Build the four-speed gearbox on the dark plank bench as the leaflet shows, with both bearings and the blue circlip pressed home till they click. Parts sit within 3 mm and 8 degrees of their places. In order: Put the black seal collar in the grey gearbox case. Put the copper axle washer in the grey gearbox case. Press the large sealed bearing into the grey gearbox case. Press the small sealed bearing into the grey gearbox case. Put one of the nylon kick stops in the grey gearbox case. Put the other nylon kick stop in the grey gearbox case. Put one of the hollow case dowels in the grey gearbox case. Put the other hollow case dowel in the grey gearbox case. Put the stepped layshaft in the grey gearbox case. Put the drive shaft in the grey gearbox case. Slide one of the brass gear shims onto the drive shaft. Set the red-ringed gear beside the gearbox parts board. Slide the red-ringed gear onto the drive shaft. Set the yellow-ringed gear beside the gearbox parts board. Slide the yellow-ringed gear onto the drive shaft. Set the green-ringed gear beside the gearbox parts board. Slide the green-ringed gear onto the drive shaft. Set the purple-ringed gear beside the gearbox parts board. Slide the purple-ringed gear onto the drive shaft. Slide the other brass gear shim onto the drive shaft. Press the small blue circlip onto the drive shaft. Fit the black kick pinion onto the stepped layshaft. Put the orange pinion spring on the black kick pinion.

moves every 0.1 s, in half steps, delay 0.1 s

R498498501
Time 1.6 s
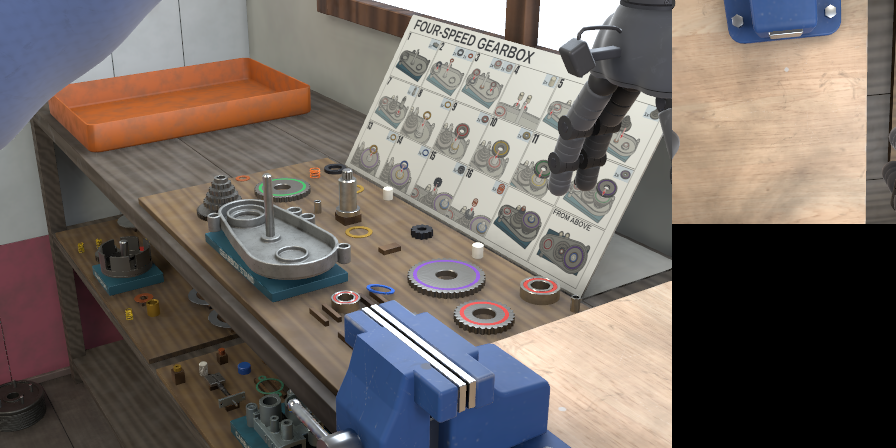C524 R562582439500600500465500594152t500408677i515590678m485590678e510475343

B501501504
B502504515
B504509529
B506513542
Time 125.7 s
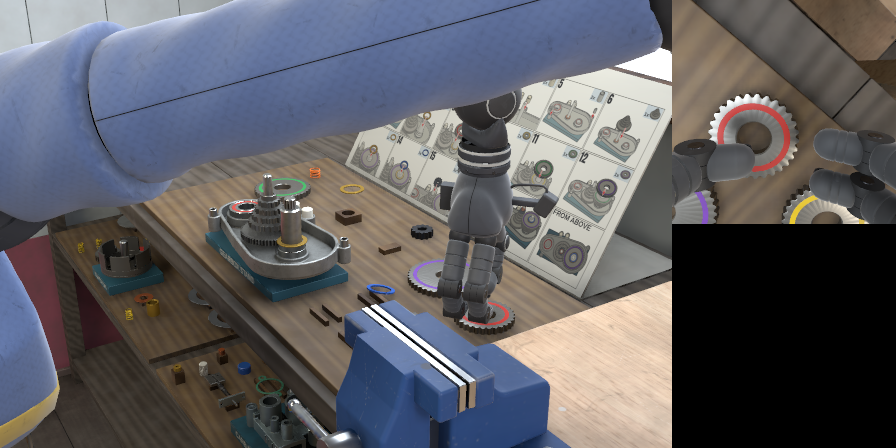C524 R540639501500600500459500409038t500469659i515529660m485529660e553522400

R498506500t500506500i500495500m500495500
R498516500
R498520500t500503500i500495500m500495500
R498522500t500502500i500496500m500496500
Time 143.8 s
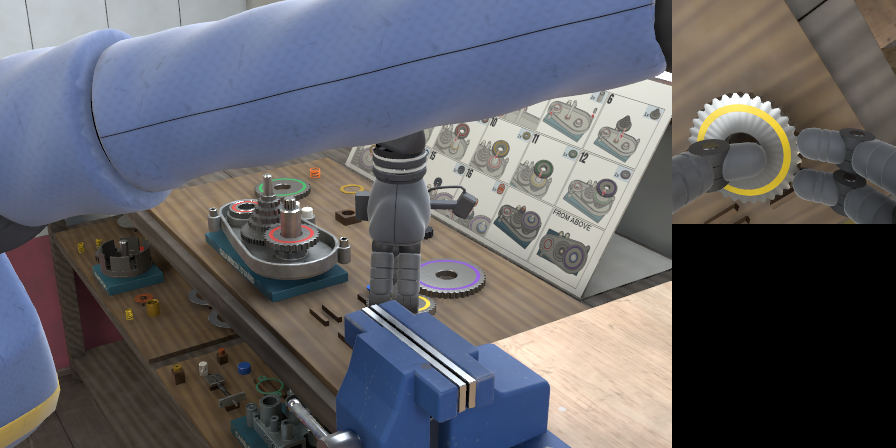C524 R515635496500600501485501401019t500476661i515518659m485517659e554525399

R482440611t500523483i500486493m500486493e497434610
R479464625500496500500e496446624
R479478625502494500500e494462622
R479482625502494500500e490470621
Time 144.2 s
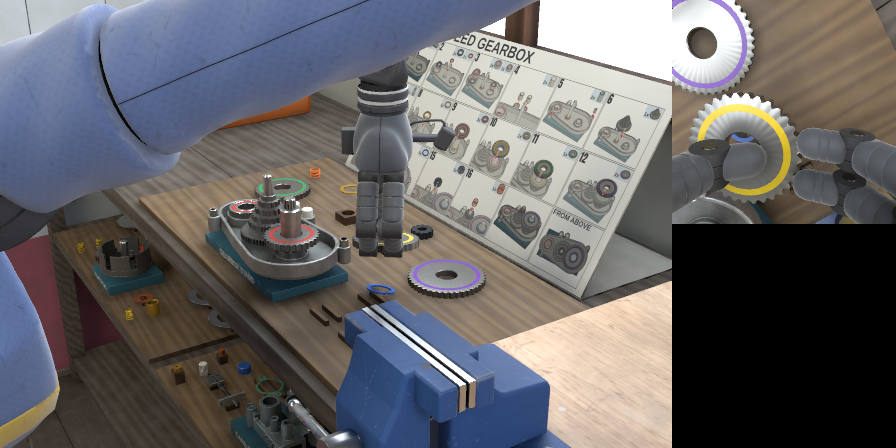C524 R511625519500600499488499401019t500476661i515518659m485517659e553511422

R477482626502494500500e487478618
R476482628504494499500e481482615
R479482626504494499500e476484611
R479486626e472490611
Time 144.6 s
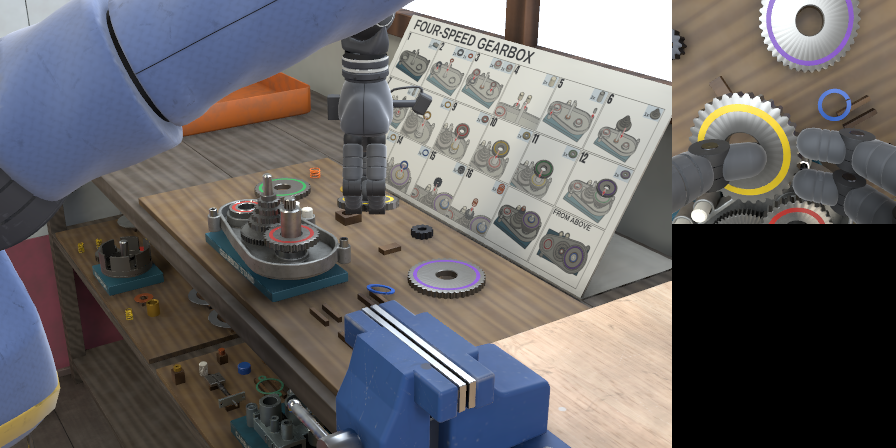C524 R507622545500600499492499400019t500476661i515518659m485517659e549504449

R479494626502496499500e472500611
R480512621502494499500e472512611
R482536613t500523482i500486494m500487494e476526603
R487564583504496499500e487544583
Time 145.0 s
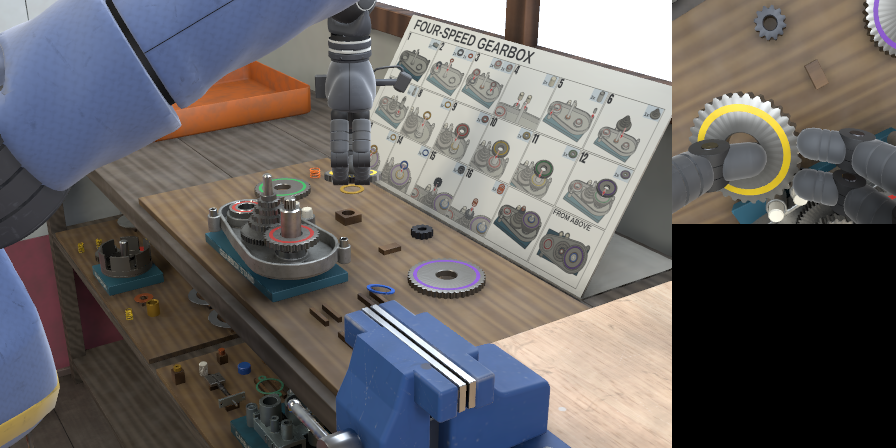C524 R503623572500600498496498400019t500476661i515518659m485517659e542502475

R492584552e499554557
R497578520e509552531
R499556504e511540513
R499526498e510524500
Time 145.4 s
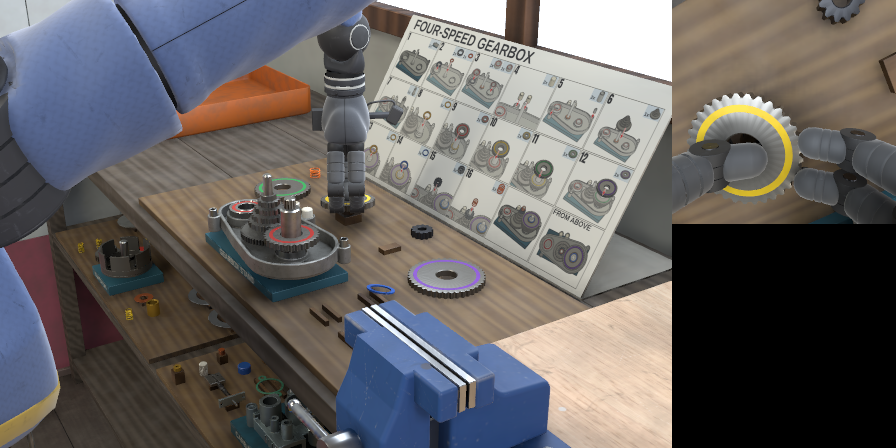C524 R502640582500600499497499400019t500477661i515518660m485518660e539511490

R499506498e507512496
Re505506495
hold
hold
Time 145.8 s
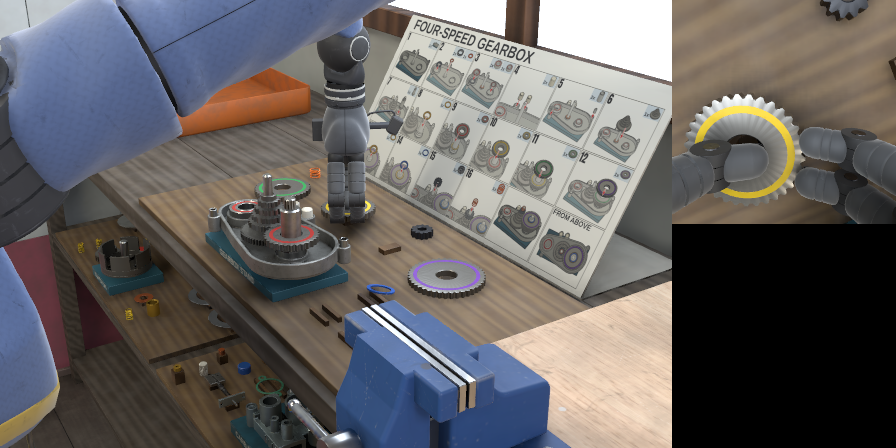C524 R502642581500600500497500400019t500478660i515519661m485519661e540514490

Ri500484491m500484491
hold
hold
R498498500
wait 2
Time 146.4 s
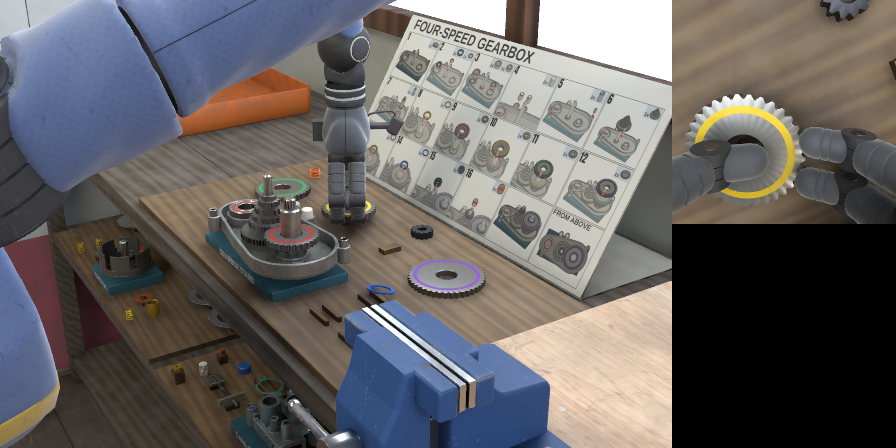C524 R502642581500600500497500400019t500478660i515519661m485519661e540514490

hold
R498498500t500512493i500491496m500492496
Rt500500501i500499500m500499500
Rt500498500i500501500m500501500
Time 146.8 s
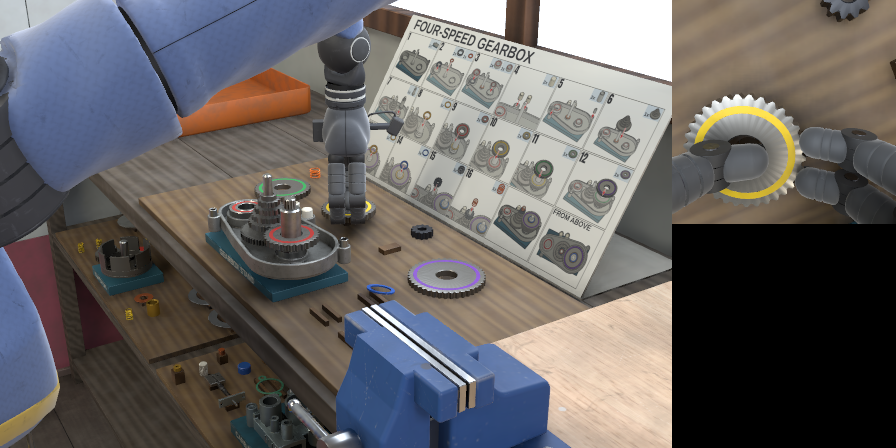C524 R502642582500600500497500400019t500478659i515520661m485519661e540514490

Rt500497500i500503500m500503500
Rt500496500i500505500m500505500
R498498500t500495499i500506499m500506499
Rt500498499i500503499m500504499
Rm500501499
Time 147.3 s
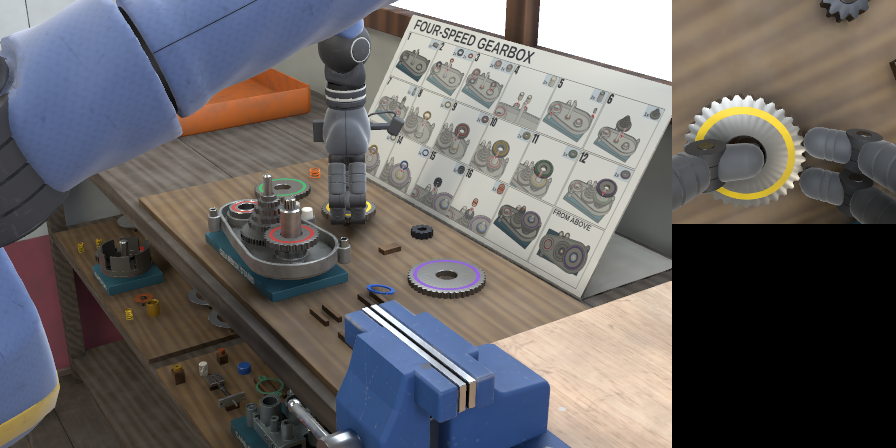C524 R502642581500600500497500400027t500474659i515524661m485523661e541514490

hold
Rt500501500
R498484501500508500500
R497462505500522500500t500501500
R497454520500540500500
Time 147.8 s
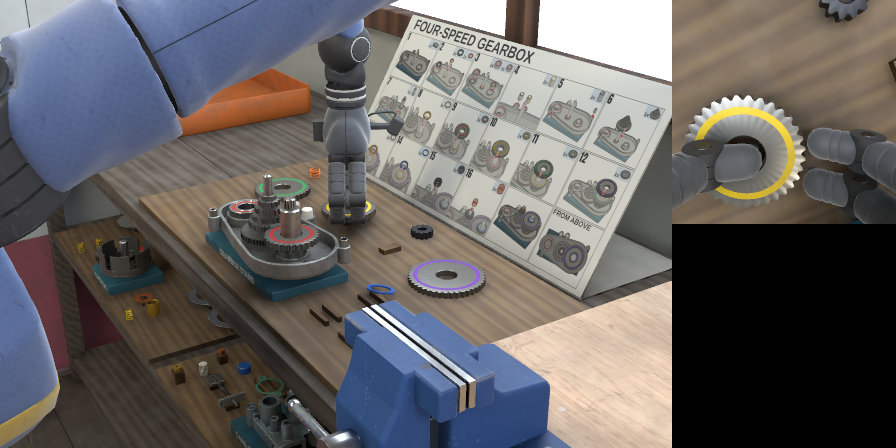C524 R502642582500600500495500400029t500474659i515525661m485525660e541514490

R499466539500556500500e488502524
R499484541500550500500e487508530
R498494524500526500500
hold
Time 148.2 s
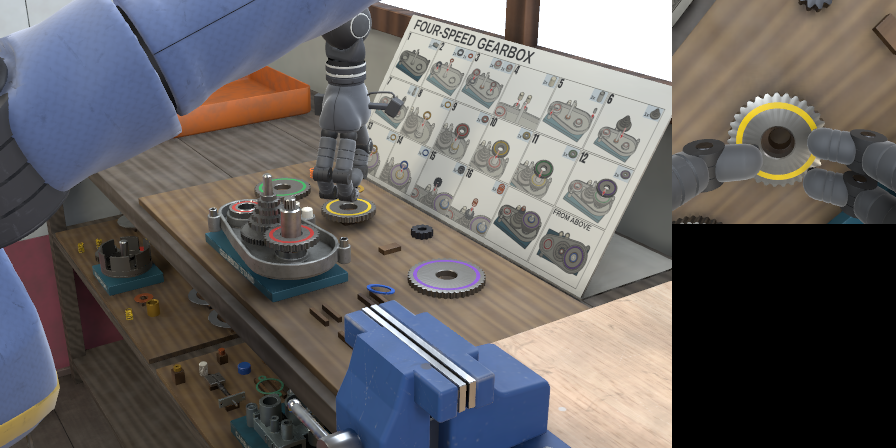C524 R502635588500600500462500407028t500474659i515525661m485525660e538513493

hold
hold
hold
hold
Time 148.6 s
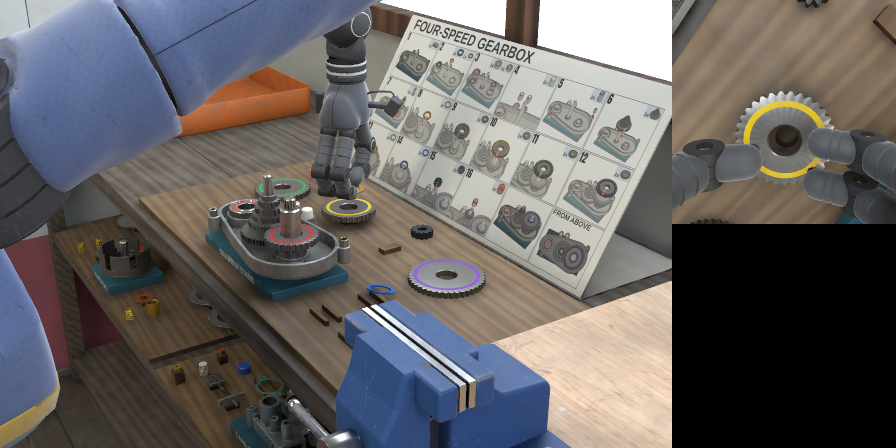C524 R502635589500600500459500409028t500474659i515525661m485525660e538513493

hold
R496496499
hold
hold
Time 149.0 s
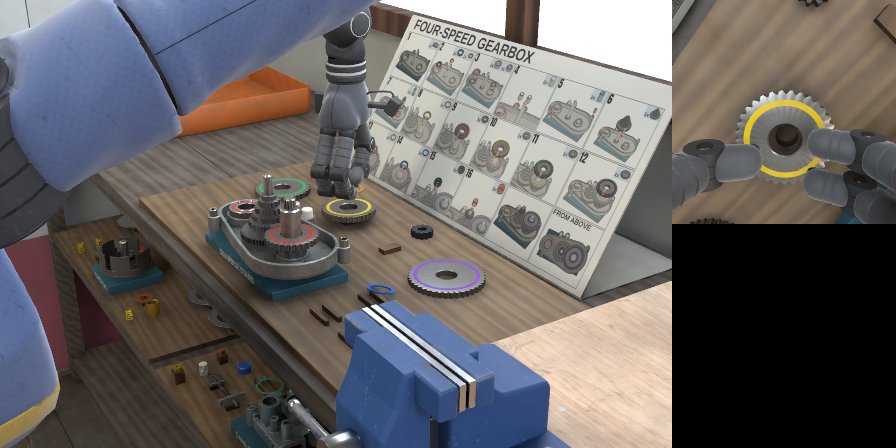C524 R502635589500600500459500409028t500474659i515525661m485525660e538513493

hold
Rt500492500i500508500m500508500
Rt500487506i500516510m500517510
Rt500482515i500522517m500522517
Rt500477517i500519514m500519514
hold
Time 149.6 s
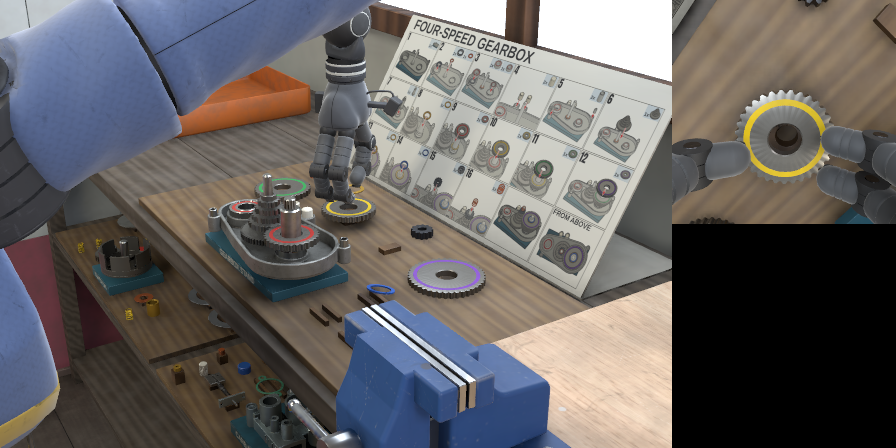C524 R502635589500600500459500409055t500462665i515539670m485539670e538513493

Ri500508503m500508503
hold
hold
Rt500500499i500501500
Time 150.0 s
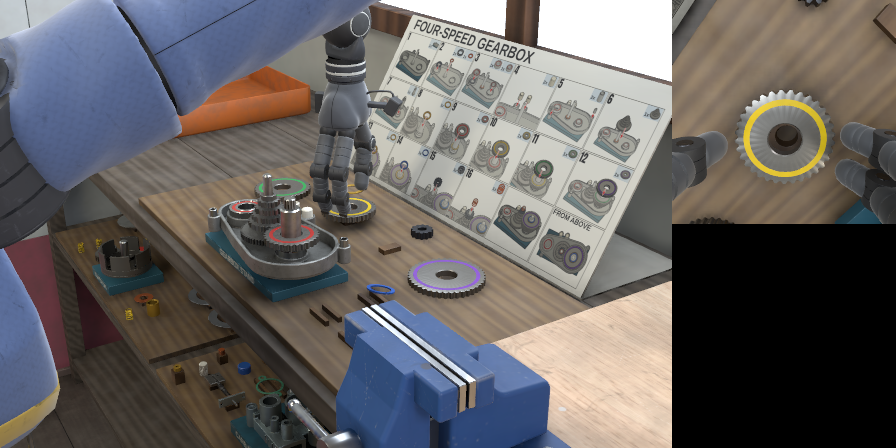C524 R502635589500600500459500409086t500445677i515553678m485553678e538513493

hold
R498502500
R498510500
R498516500
R498518501
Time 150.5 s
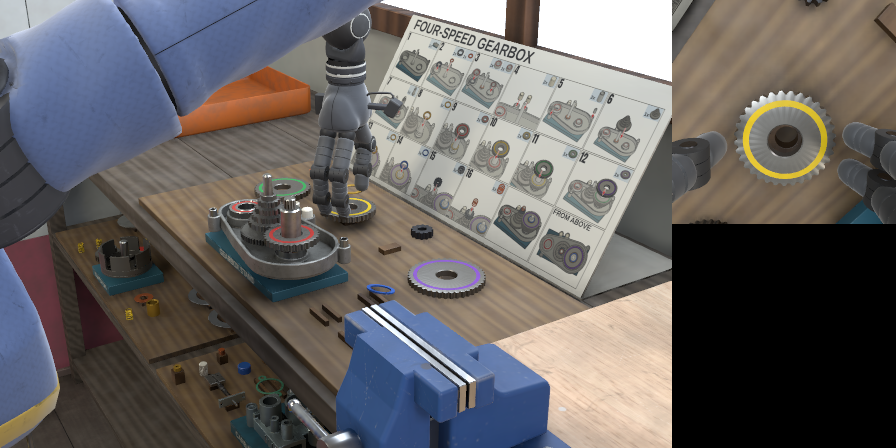C524 R502636589500600500459500409087t500445676i515554678m485554678e538514493

R496518501
R496518499
R498512500
hold
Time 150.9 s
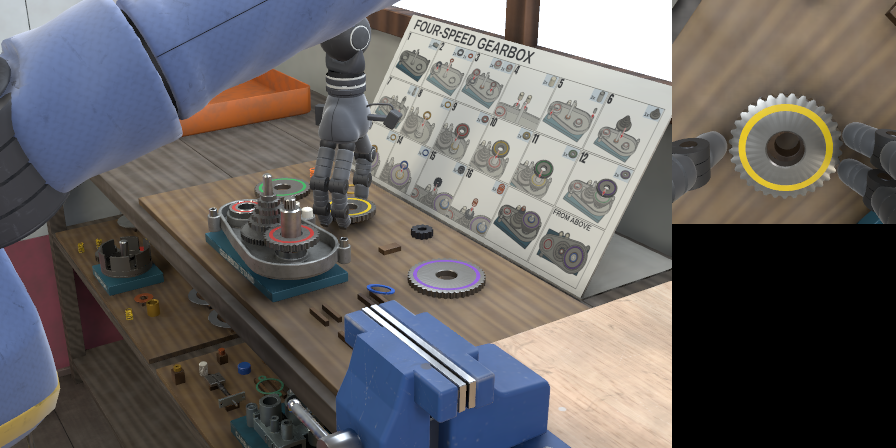C524 R502640589500600500459500409087t500445676i515554678m485554678e539516494

hold
R496496499
hold
Rt500505500i500495500m500495500
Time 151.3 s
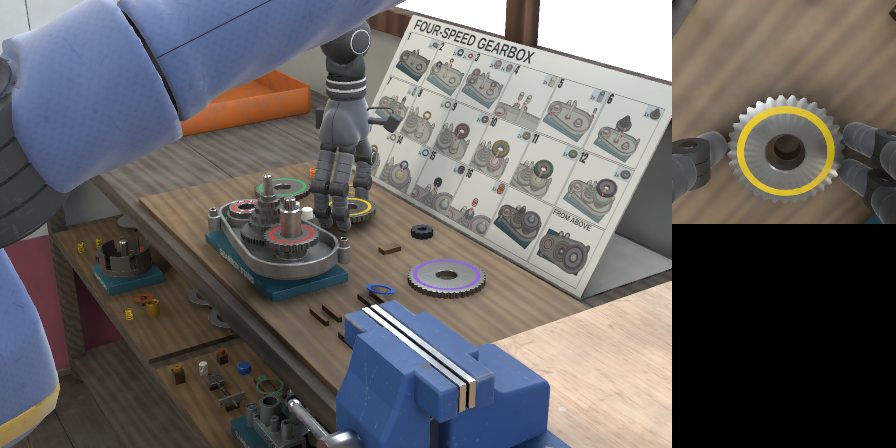C524 R502641589500600500459500409087t500445676i515554678m485554678e539517494

R498498500
Rt500505500i500495500m500495500
Rt500505499i500495499m500495499
Rt500505498i500495498m500495498
Rt500501500i500499500m500499500
Rt500506500i500496500m500496500
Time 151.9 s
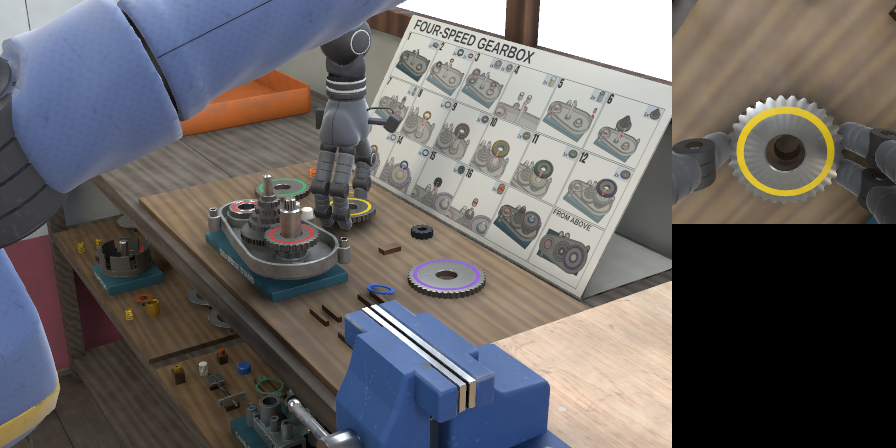C524 R502641589500600500459500409076t500450676i515549677m485548677e539517494

Rt500513499i500491500m500491500
Rt500517498i500487499m500487499
hold
R496484499t500519497i500485499m500485498
R496462499
R496434493
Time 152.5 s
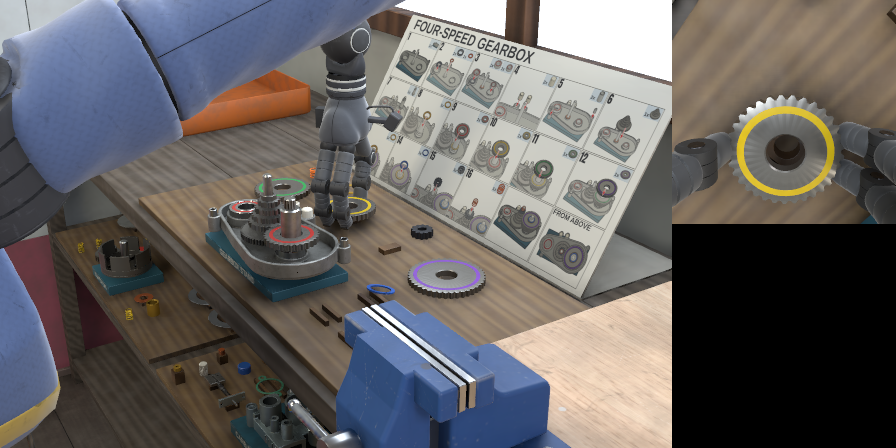C524 R502640589500600500459500409074t500451676i515548678m485547678e539517494

R490408481e492450473
R480400461e495444460
R469404437e503448443
R464422416e510460432
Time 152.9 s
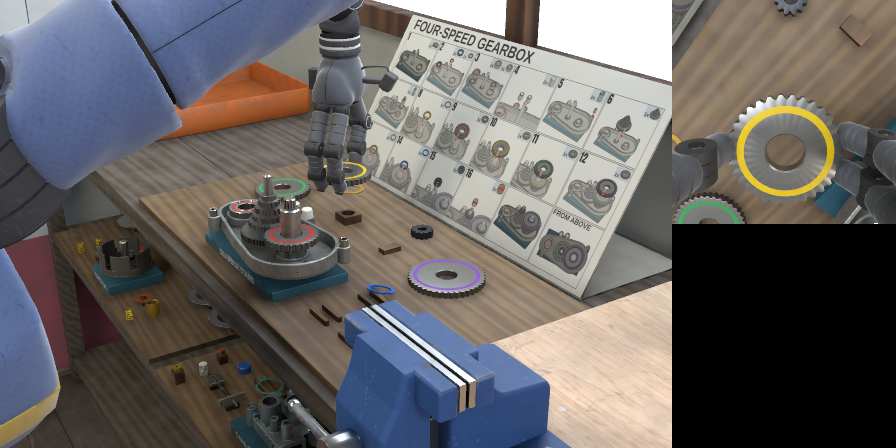C524 R499622583500600501460501409074t500451676i515548678m485547678e538507488

R459438404e512470429
R454450397e515478426
R453458393e513480427
R453468393e503466427
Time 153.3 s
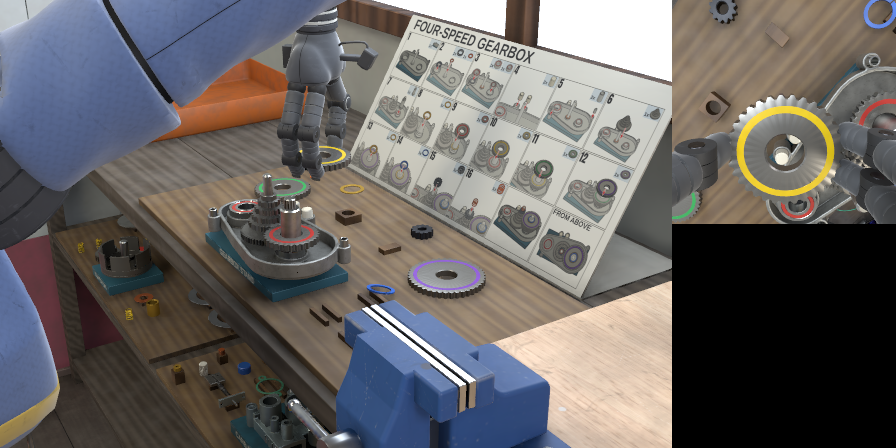C524 R491610562501600502460502409074t500451676i515548678m485547678e541499472

R453478393e493456426
R459498410496500501500e501476445
R471524440e512510474
R485534468e514522493
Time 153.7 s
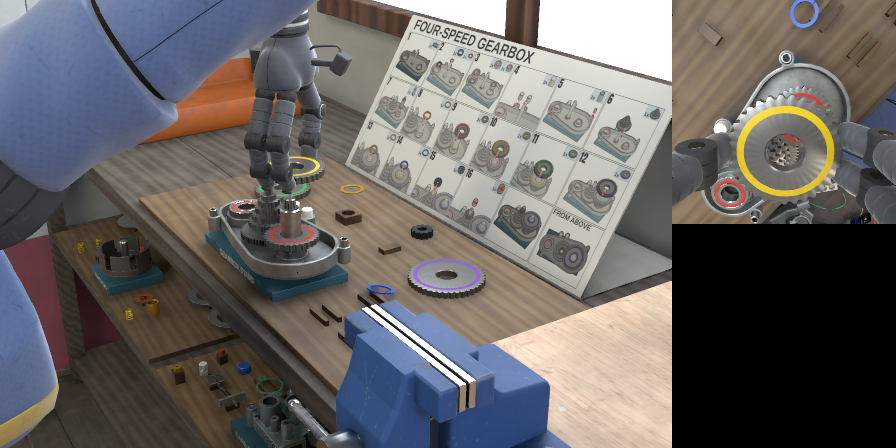C524 R483608542501600501460502409074t500451676i515548678m485547678e541492457

Re509516496
R495500497
hold
hold
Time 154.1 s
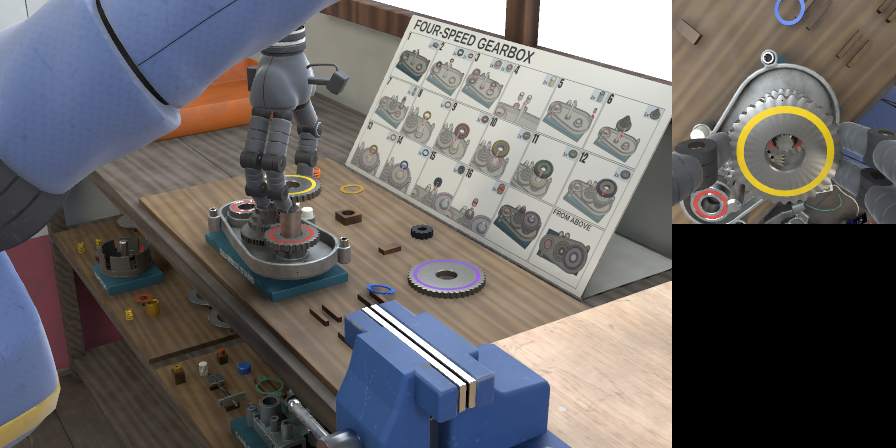C524 R482612539500600500459500409074t500451676i515548678m485547678e542494457

hold
R500510500
R500524500
R498528500
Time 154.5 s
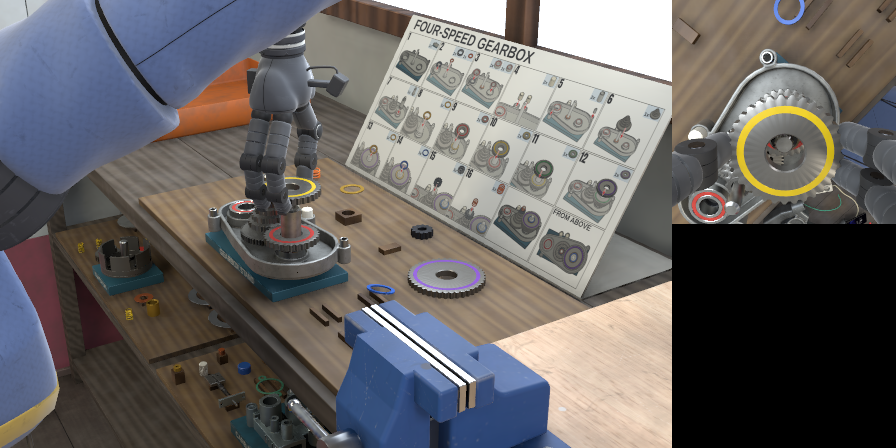C524 R482614539500600500459500409074t500451676i515548678m485547678e543495457

R498526501e509516506
R496528501e508516508
R496534499e512524509
R498538500e514528509
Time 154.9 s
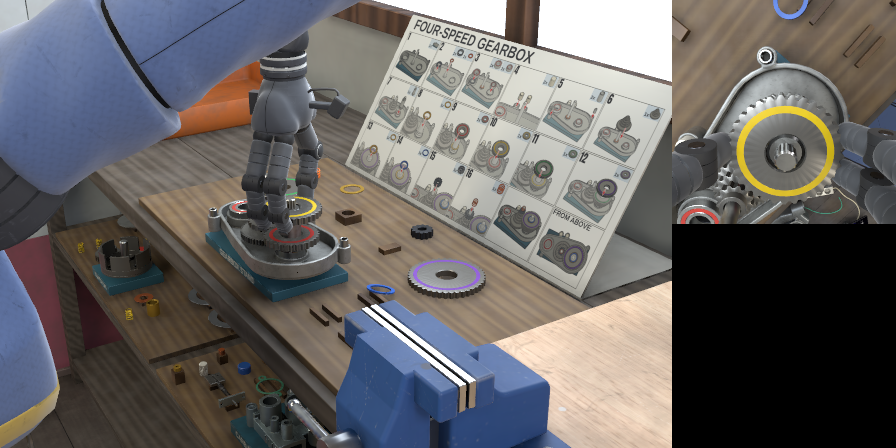C524 R482621540500600500460500409074t500451676i515548678m485547678e544498460

R498536500e512528509
R498520500e507518504
R496504499e505508497
Re503502497
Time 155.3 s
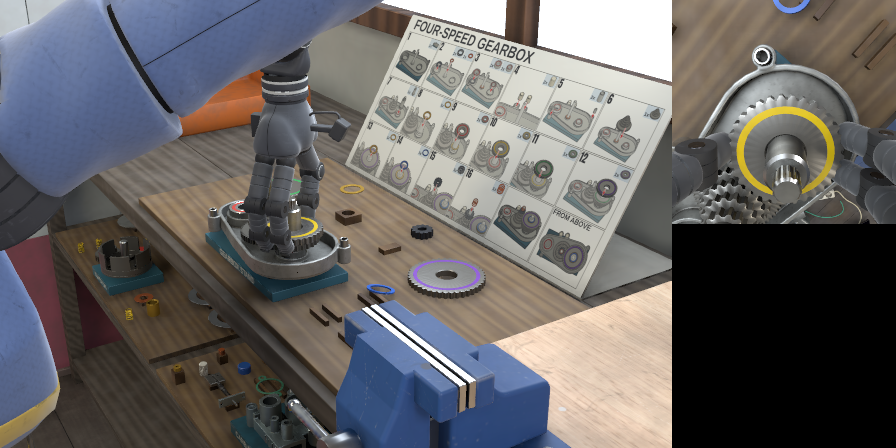C524 R482628540500600500460500409074t500451676i515548678m485547678e545503463

hold
R498500500t500514498i500489499m500489499
Rt500505500i500496500m500496500
Rt500499500i500501500m500501500
Rt500498500i500502500m500502500
Rt500497500i500503500m500503500
Rt500496500i500504500m500504500
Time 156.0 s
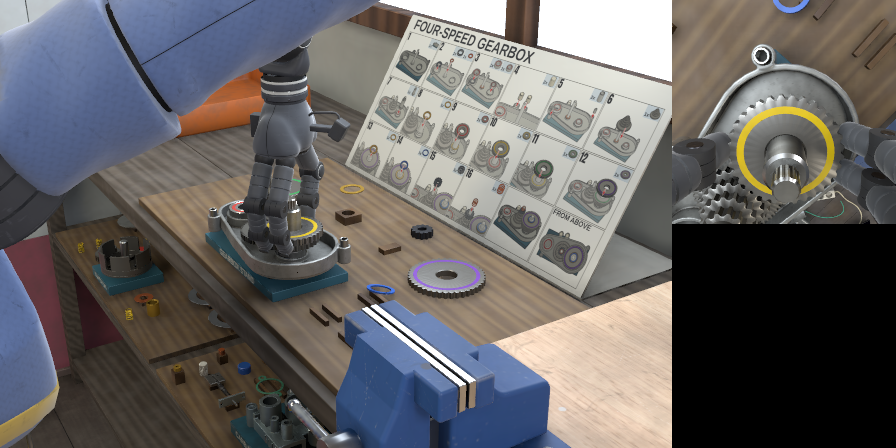C524 R482628539500600500460500409077t500450676i515549678m485549678e545502463

Rt500495500i500505500m500505500
Rt500497500i500503500m500503500
Ri500501500
hold
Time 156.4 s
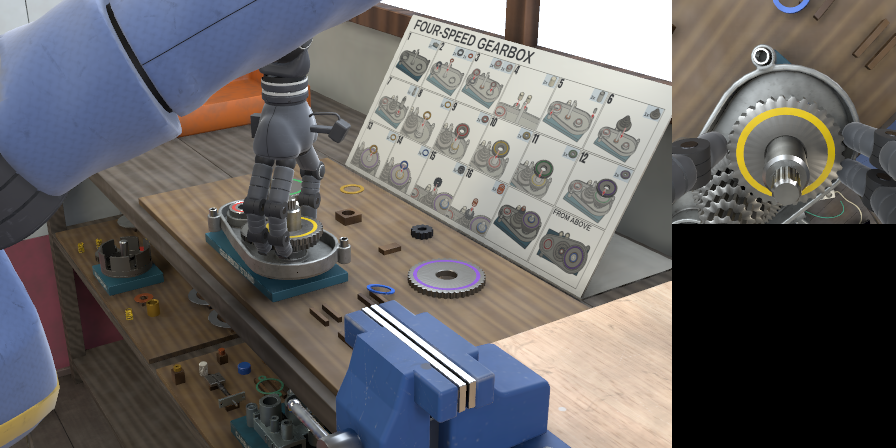C524 R482628539500600500460500409086t500445676i515554678m485553678e545503463

R496494499
R496474499
R498456500
R498464501
hold
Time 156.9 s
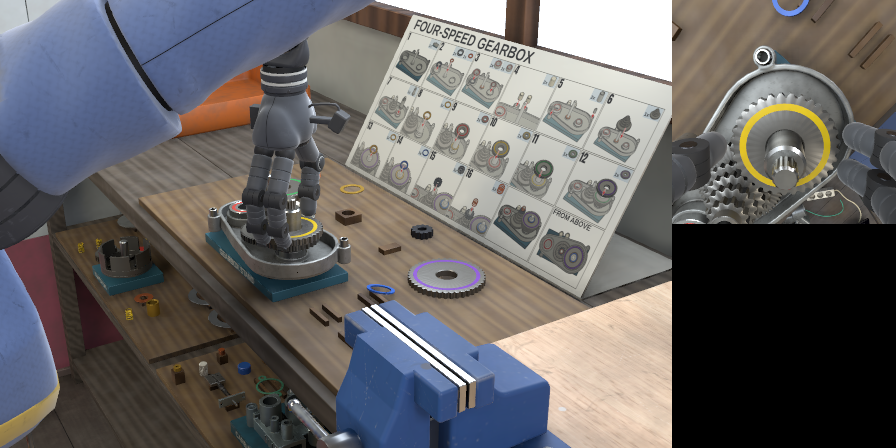C524 R482624539500600500460500409086t500445676i515554678m485553678e545500461

R498498500
R498498500
R498492500t500505500i500496500m500496500
R496466499t500512493i500488493m500488492
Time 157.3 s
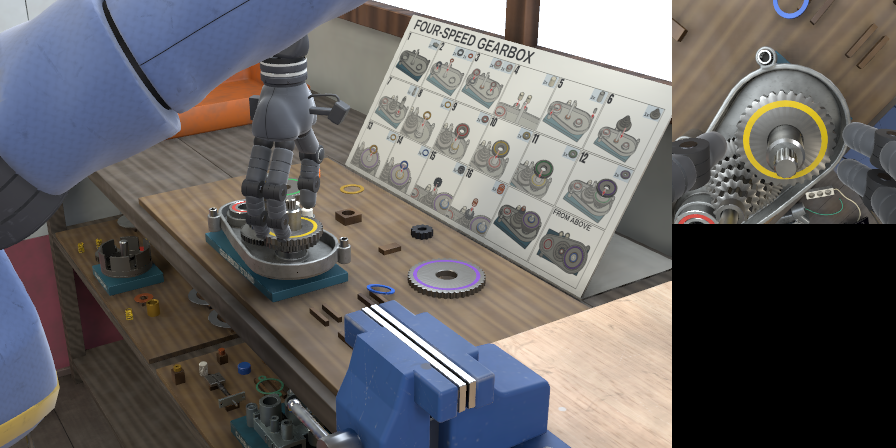C524 R482622540500600500460500409086t500445676i515554678m485553678e545500461

R495436505t500512491i500488492e489468477
R493414531t500512488i500488487m500487487e477454493
R487412563t500512488i500488487m500488488e466452523
R483446599t500510491i500489490m500488491e464470568
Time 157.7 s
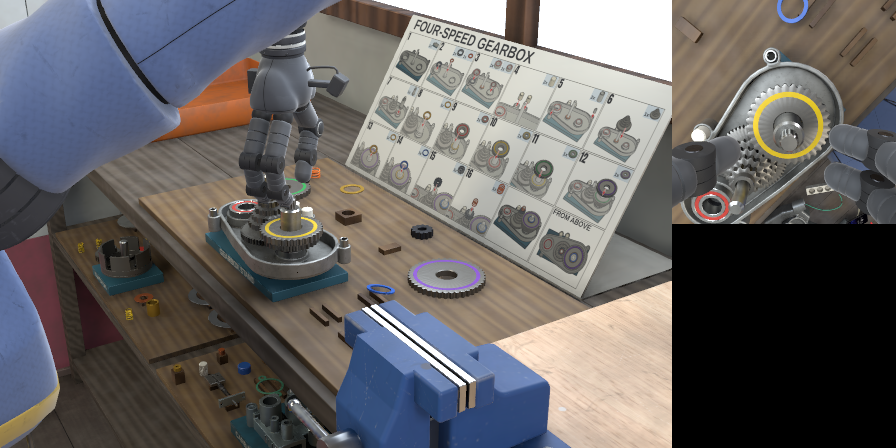C524 R482611542500600500459500409060t500458668i515541670m485540669e542493458

R480488623i500489495m500490495e464492602
R479520633t500503498i500498498m500497498e464510619
R480534631t500502499i500496499m500496499e465522617
R478538628t500503500m500498500e463530613
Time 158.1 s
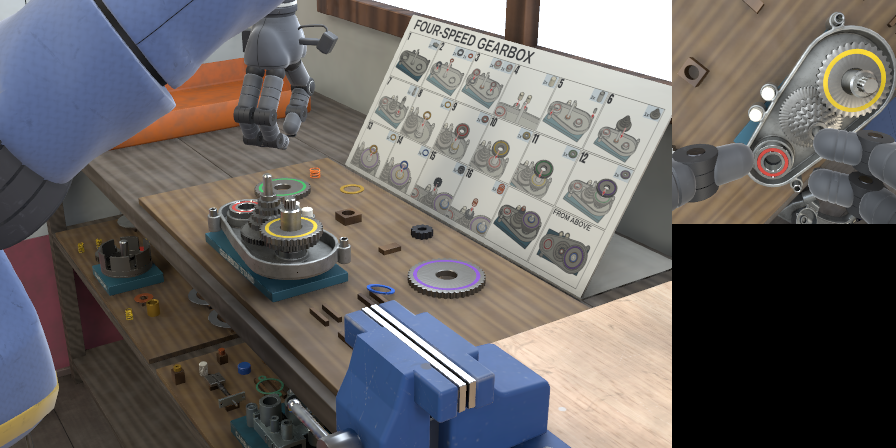C524 R478606565500600499460499409037t500468659i515528660m485528660e533489478

R479542626t500494504i500498500e460534612
R479548625t500501499i500495499m500496499e458540609
R480556623t500502499i500499500m500499500e457546605
R480572612t500508496i500497499m500497499e461556598
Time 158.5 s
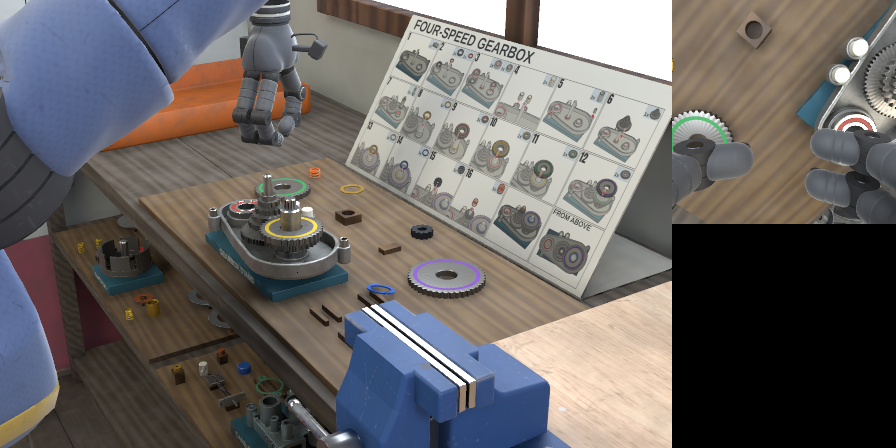C524 R474615592500600498459498409037t500467660i515526660m485526660e523495502

R484588595t500504500i500501501m500501501e467566587
R490594561e483568564
R492586533e496562542
R495552511m500501500e504538519
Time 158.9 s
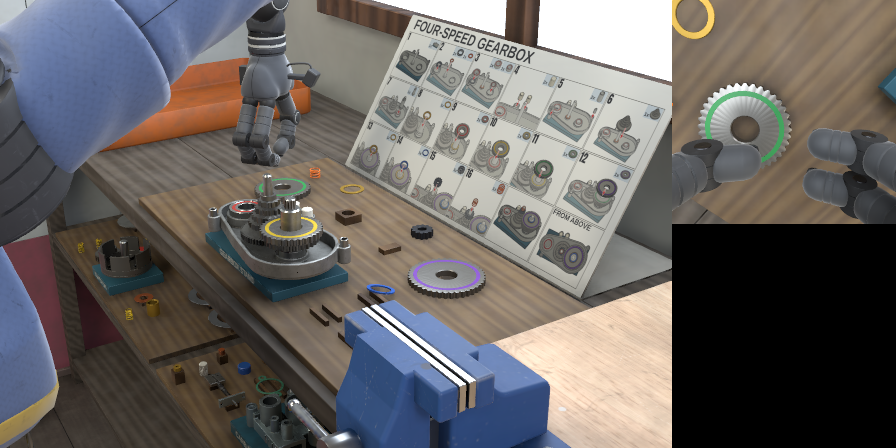C524 R472632612500600498459498409029t500473658i515525660m485525660e515507521

R498520501
hold
hold
R498516500
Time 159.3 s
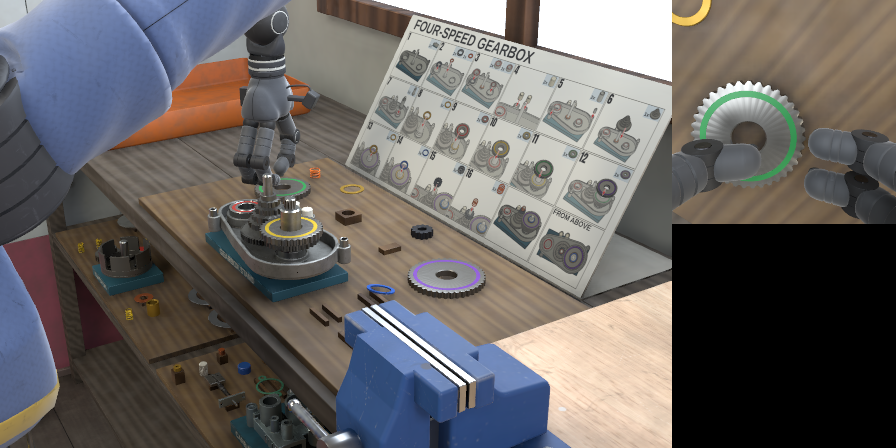C524 R471639614500600499459499409030t500473659i515525660m485525660e515511524

R498532500
R498536500
R498528500
R499516498
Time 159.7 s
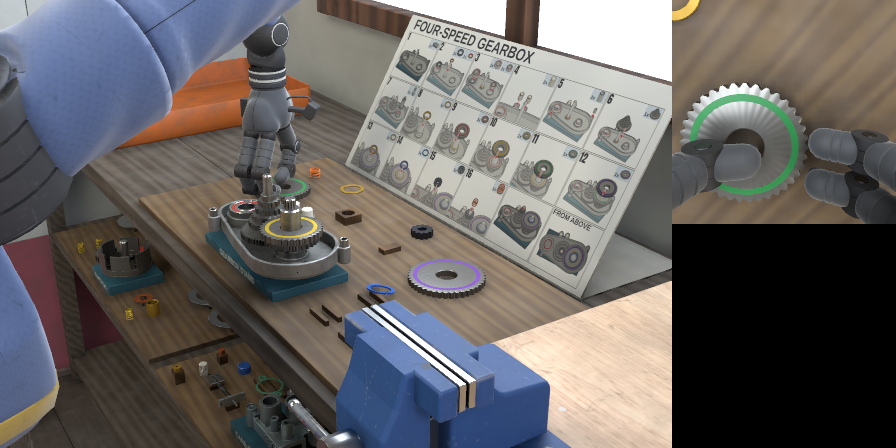C524 R471644614500600499459499409030t500473659i515526660m485526660e515515525

hold
Rt500499501
R498500500500500500500
Rt500504501i500496500m500496500
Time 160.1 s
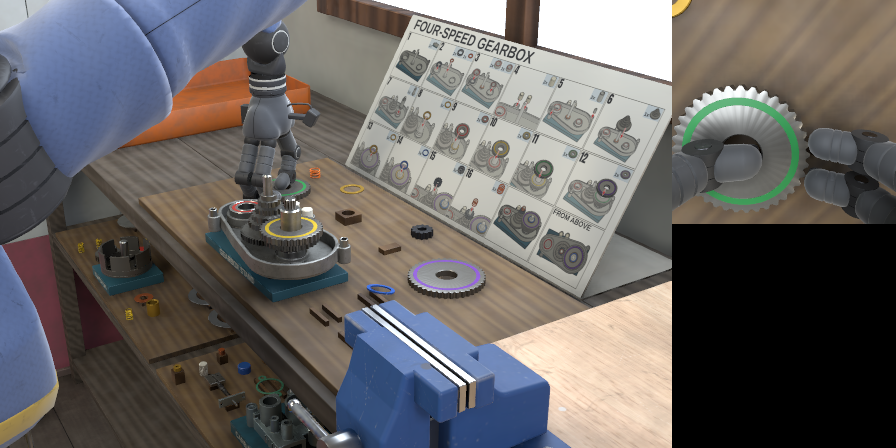C524 R471646614500600500459500409030t500473658i515526660m485526660e516516525

Rt500505501i500495500m500495500
Ri500495500m500495500
Rt500499500i500499500m500499500
Rt500506496i500494497m500494497
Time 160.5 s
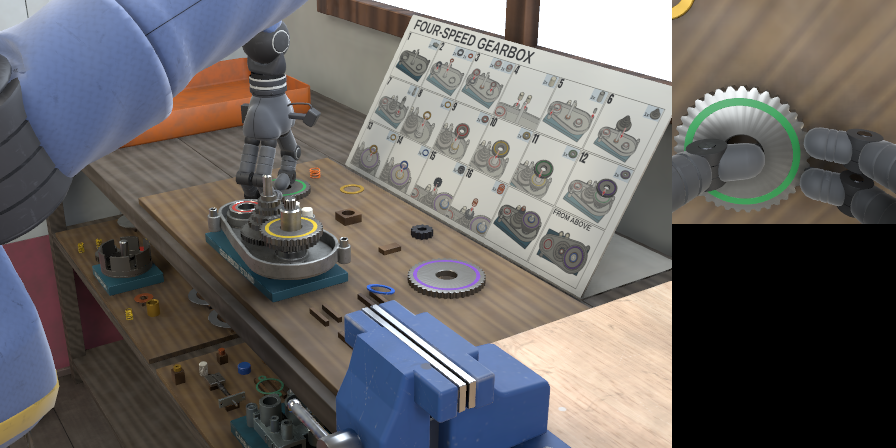C524 R471646614500600501459501409025t500475659i515522661m485522660e516516525

Rt500514491i500488494m500489494
Rt500520488i500484492m500484492
hold
R496496499t500521488i500483492m500483492
R499472498
R504444491
R526418467500490500500e515446454
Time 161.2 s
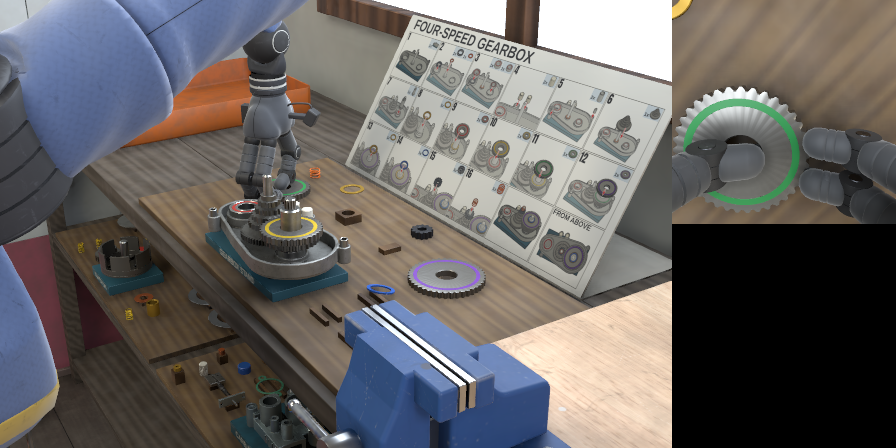C524 R471645614500600500459500409024t500475660i515521660m485521660e516515524

R551408440500480500500t500523485i500486493m500486493e532436425
R574418421500472500500e545442406
R583440408500468500500e551454397
R589466402500468500500e556470394
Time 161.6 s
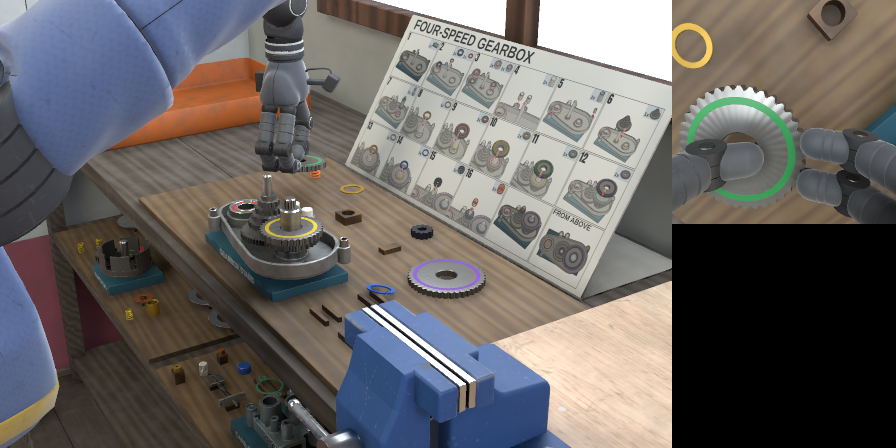C524 R481629603500600500471500404023t500474662i515520659m485520659e522503510

R588488403500470500500e554484400
R569534426498474500500t500523483e546516435
R544576451498480500500e536542476
R518584475e524550503
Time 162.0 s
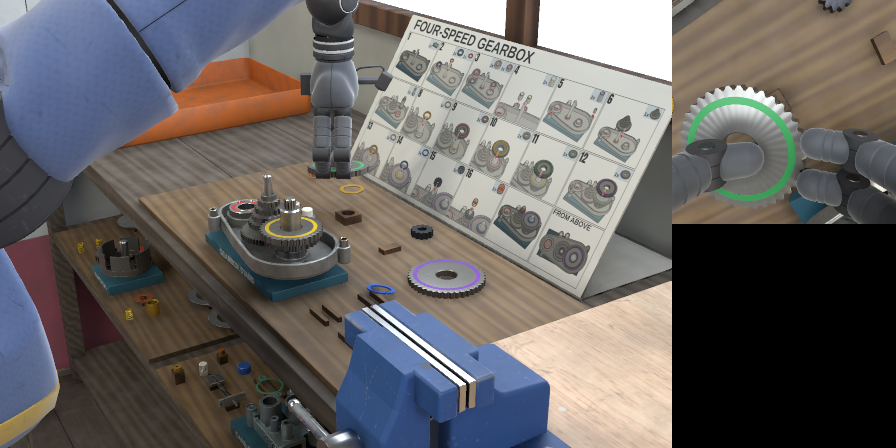C524 R499628584500600501493501400023t500474662i515520660m485520659e534499490

R504560493500498498500e514538511
R497530497e508526508
Re504510501
hold
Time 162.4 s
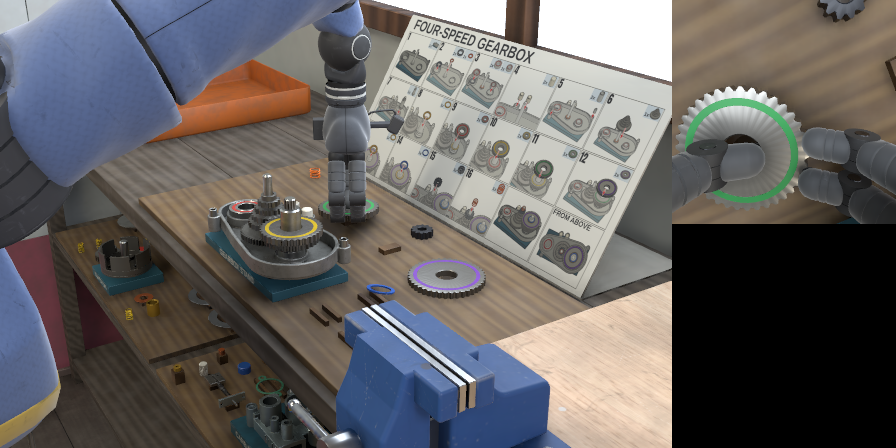C524 R502642581500600500497500400023t500475660i515521660m485521660e537507491

R498498500
R498500500t500517489i500488494m500488494
R498500500t500506496i500496498m500496498
Rt500499500i500501500m500501500
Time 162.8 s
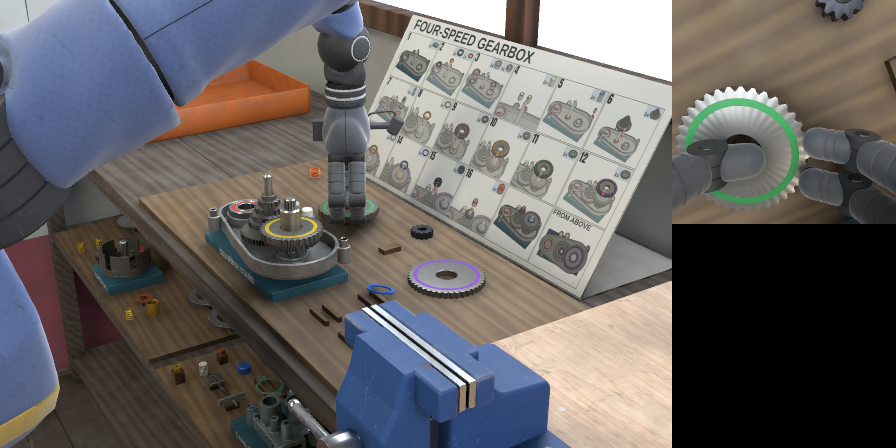C524 R502642581500600500497500400023t500476660i515522661m485522661e537507490

Rt500497500i500502500m500502500
Rt500496500i500503500m500503500
Rt500495500i500505500m500505500
hold
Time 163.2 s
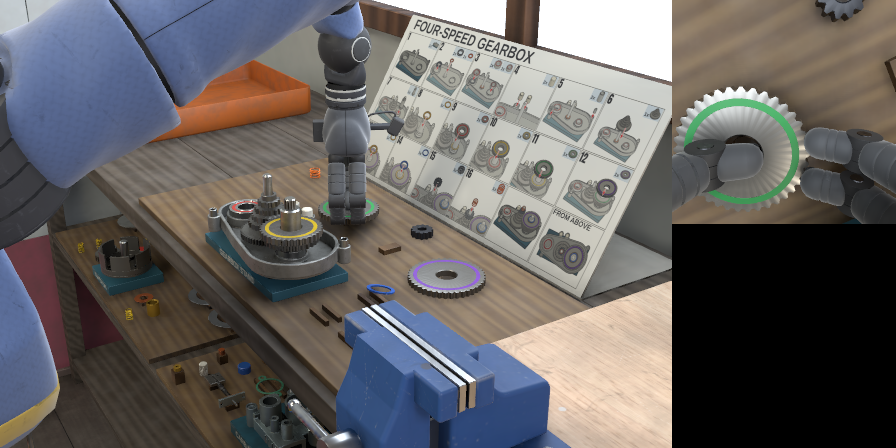C524 R502642581500600500497500400027t500473660i515523661m485523661e537507490

Rt500498499
Rt500500499
Rt500501499
R498494501
R497474503500510500500i500500499
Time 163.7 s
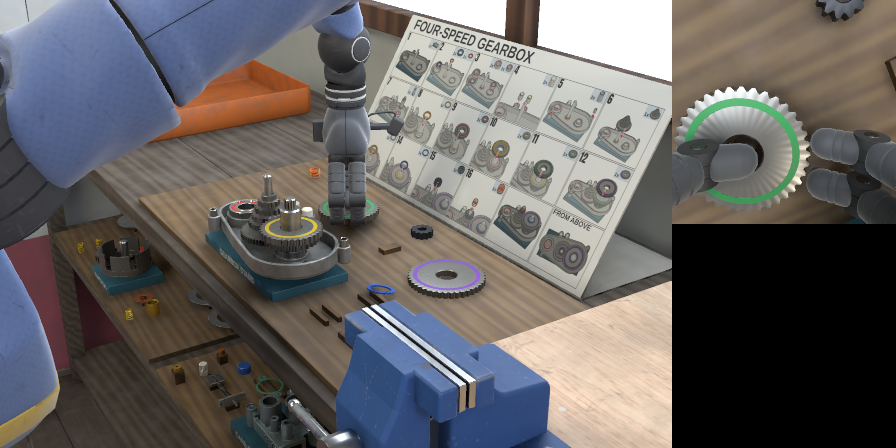C524 R502642581500600500497500400034t500471659i515527661m485527661e537507491

R497456512500520500500
R499458531500532500500
R499476547500538500500e484502531
R498490536500528500500e487504528
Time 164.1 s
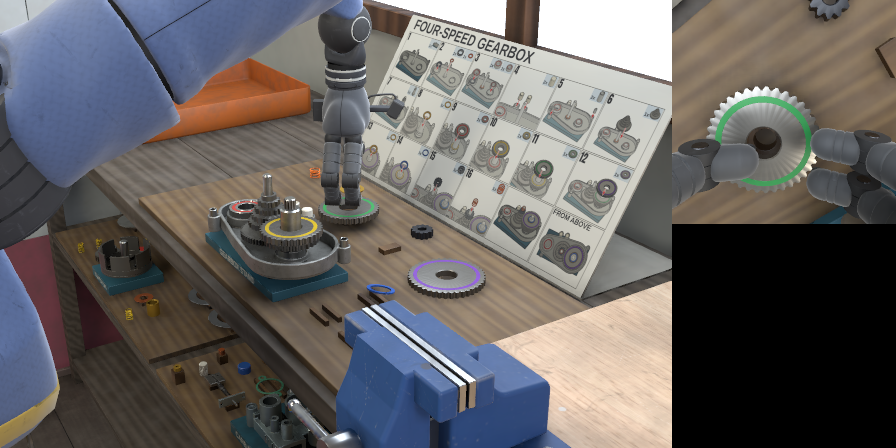C524 R502635585500600500480500402033t500471658i515527660m485527661e536505491

Re497506512
R498496500
hold
Rt500496500i500504500m500504499
